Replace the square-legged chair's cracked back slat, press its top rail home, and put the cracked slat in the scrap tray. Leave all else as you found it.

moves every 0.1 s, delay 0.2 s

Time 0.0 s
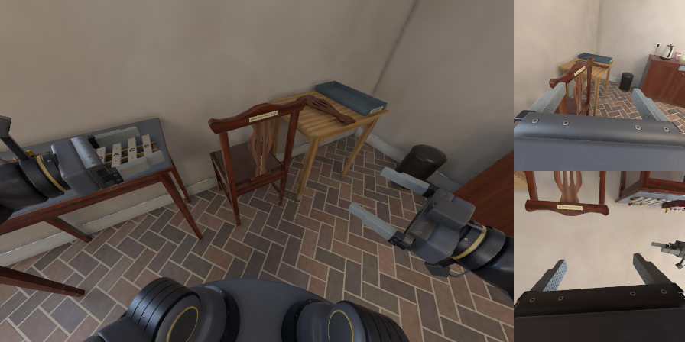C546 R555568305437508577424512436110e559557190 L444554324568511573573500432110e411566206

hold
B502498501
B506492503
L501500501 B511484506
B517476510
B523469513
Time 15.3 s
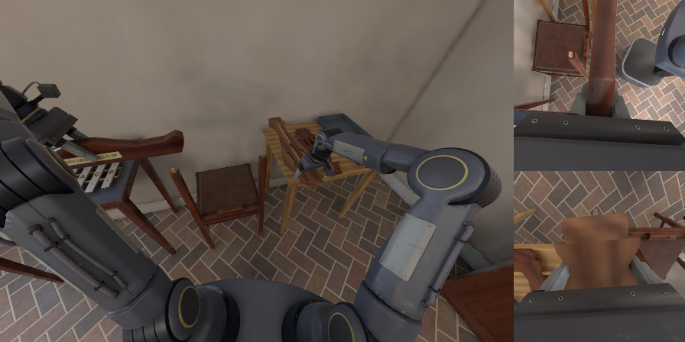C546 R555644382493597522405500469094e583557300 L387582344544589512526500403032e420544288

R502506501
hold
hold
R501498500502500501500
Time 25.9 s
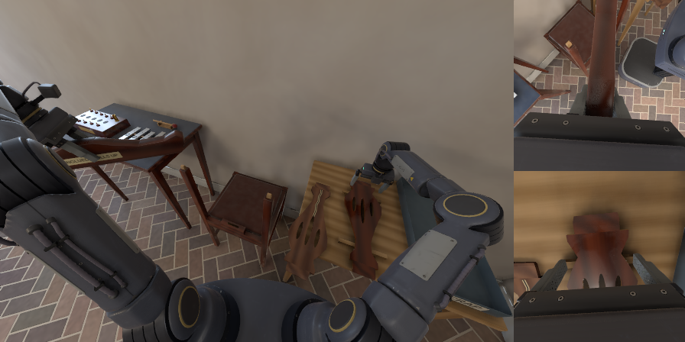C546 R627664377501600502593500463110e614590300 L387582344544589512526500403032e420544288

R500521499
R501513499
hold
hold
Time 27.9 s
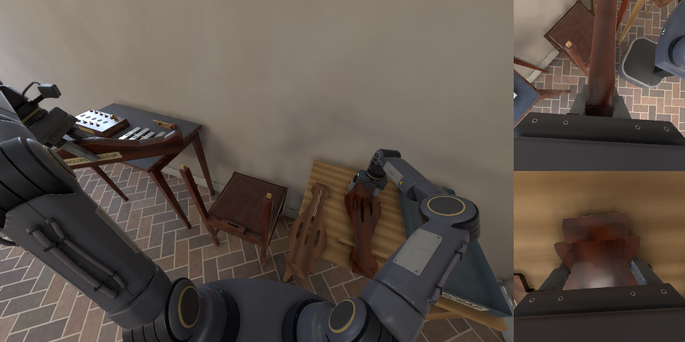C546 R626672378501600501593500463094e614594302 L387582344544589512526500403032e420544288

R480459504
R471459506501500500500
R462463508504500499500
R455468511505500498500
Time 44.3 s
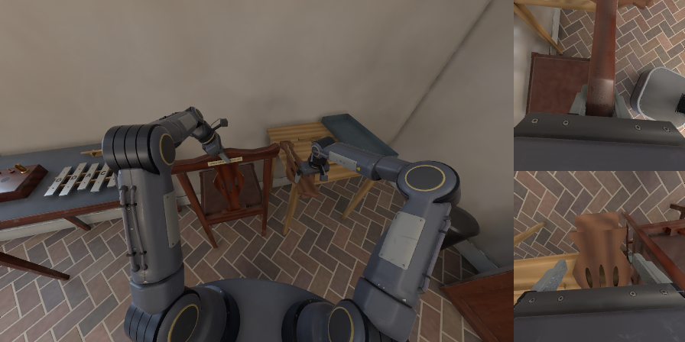C546 R561658387501598518402504483110e592574310 L468630393544589511525500403032e447551312

L499512498
hold
L499498500500500500500
L499498499
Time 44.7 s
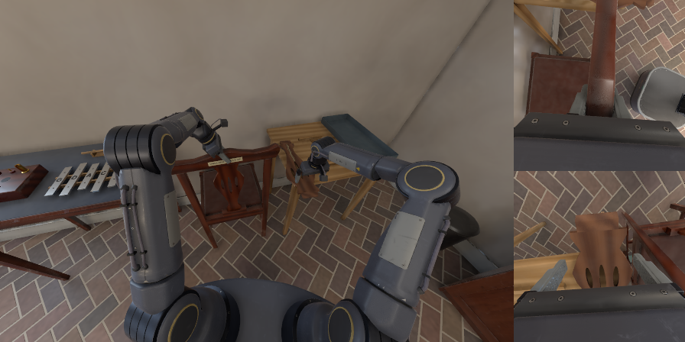C546 R561658387501598518402504483110e592574310 L468630394544589511525500403032e447552313

hold
hold
hold
hold
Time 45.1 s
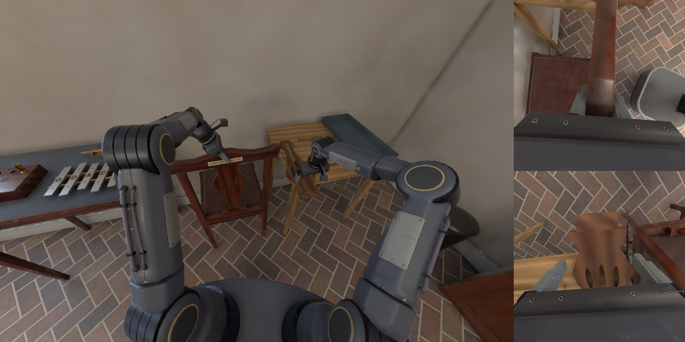C546 R562658387501598517402504483110e592574310 L468630393544589511525500403032e447551312

R500513503492500500500
R501527506485500501500 L499497499
R500531504487500501500
R500525501494500500500 L499498499500500500540
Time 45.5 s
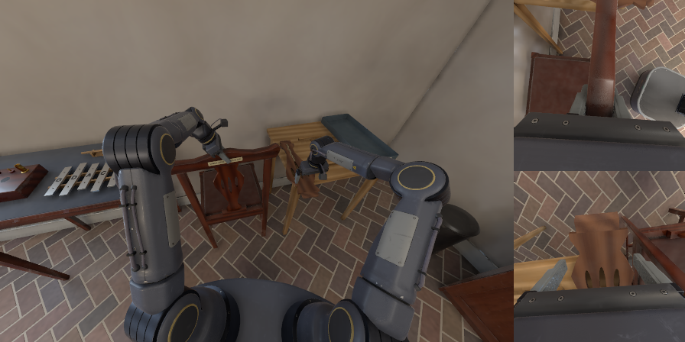C546 R562662388501600509402503482110e591577312 L468630393544589511525500403032e447552313

R500522500498500500500 L499498499500500500540
R500520500 L499498499500500500540
R500513499 L499498499500500500540
L499498499500500500540
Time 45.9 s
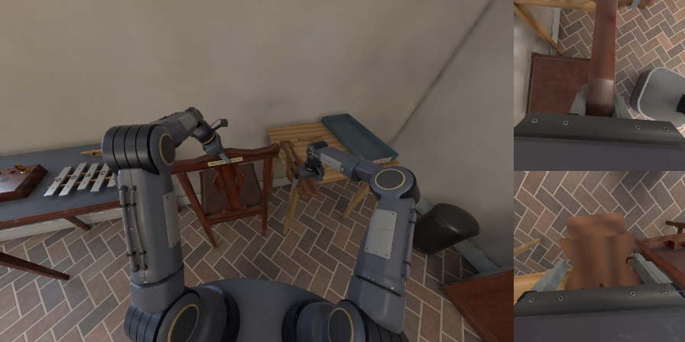C546 R562674389500600500402500482110e588588319 L468630393544589511525500403032e447551312

L500500498500500500532
R500499499500500500460
R500499499500500500460
R500499499500500500460 L500499499
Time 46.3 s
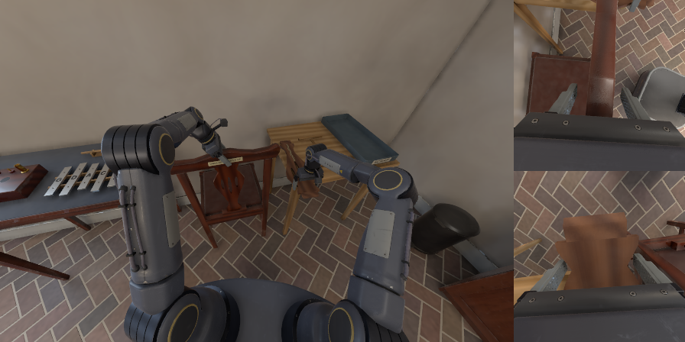C546 R562676389500600500402500482110e588590320 L468630393544589511525500403072e447551312

R500499499500500500460
R500499499500500500460
R500499499500500500490
R500499499500500500490
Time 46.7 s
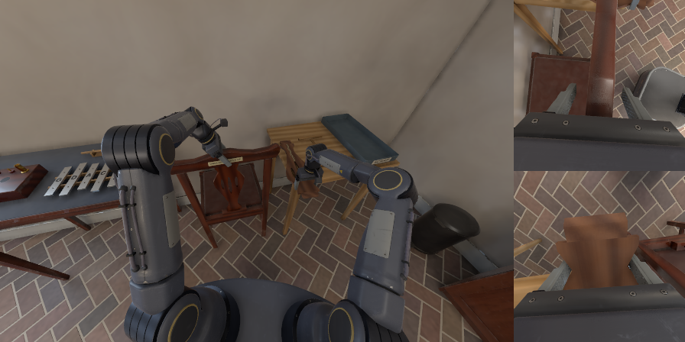C546 R562676389500600500402500482094e588590320 L468630393544589511525500403075e447551312

R500499499500500500490
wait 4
R500495499 L498488498
R500489499 L496475497
R502479498502500500500 L494462494
R506471497504500501500 L492455489
R515465491507500501500 L490460475
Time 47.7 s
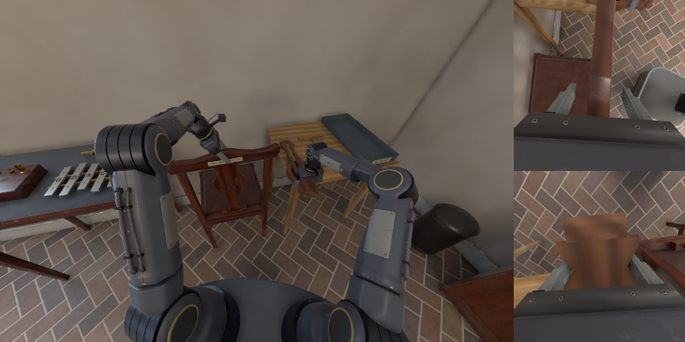C546 R562673389500600499402500482094e588589320 L466623392544589511525500403075e446550310

R525463485510500502500 L490468461
R534467480513501502500 L490475453
R539473477514501503500 L491479452
R540476476514501503500 L492484461
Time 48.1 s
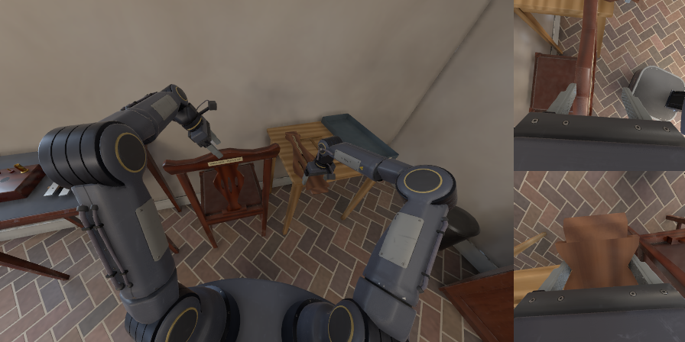C546 R570659384498599510402500482094e595578310 L462607380544589512525500403075e442542298

R538477477514501502500 L494489473
R535479480513501502500 L497495486
R530481482511500502500 L499498495
R521486487508500501500
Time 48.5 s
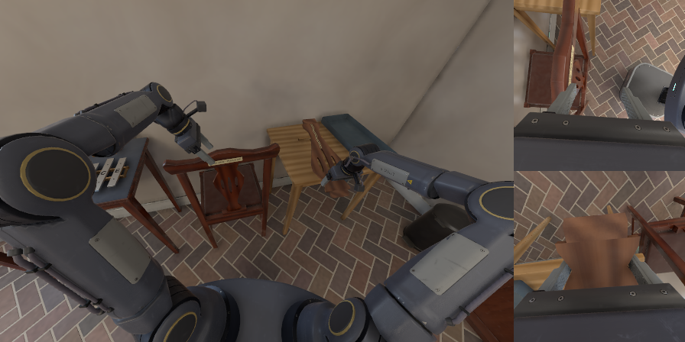C546 R589648374495594533401500483094e609564283 L459601365544589512525500403075e435537281

R512492492505501501500
R505496496
R501497499501500500500
hold
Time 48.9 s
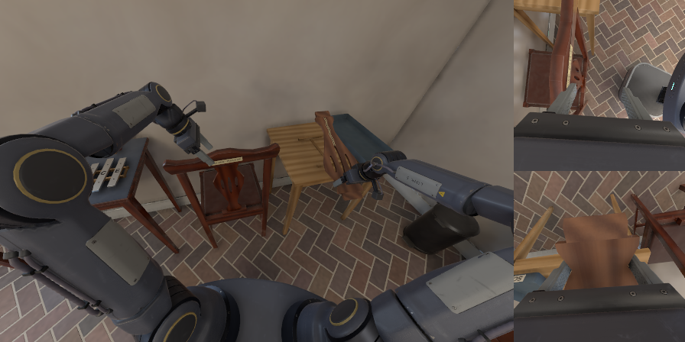C546 R596644370494592540401500484094e611561275 L459601365544589511525500403075e435537281

R499498500502500500500
hold
hold
hold
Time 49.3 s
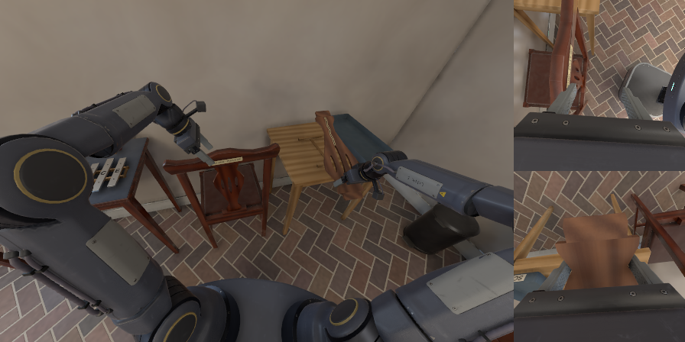C546 R596644370494591540401500484094e610561274 L459601365544589511525500403075e435537281

hold
hold
R500498500
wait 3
B502499500
B508495501
B517488503
B525482505
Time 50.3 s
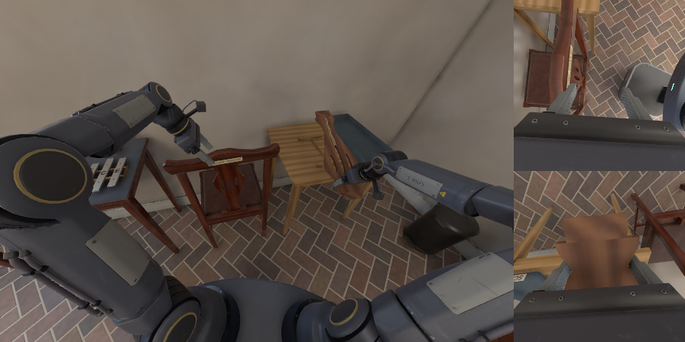C546 R596644370494591540401500484094e611561276 L460600365544589511525500403075e436537282

B532477505
B540473506
B546469508
B549467509
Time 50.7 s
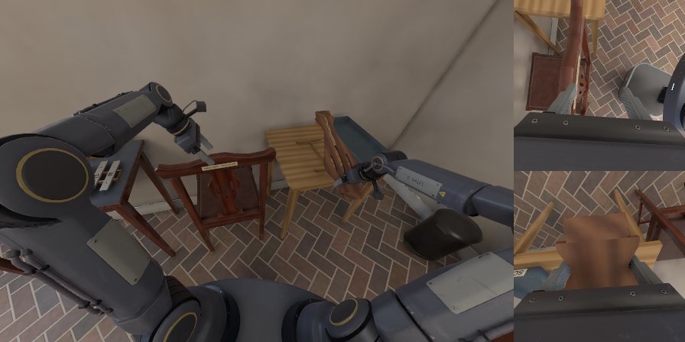C546 R596644371494591540401501484094e613561278 L460601366544589511525500403075e437537284

B552464509
B555462509
B555463509
B554463509
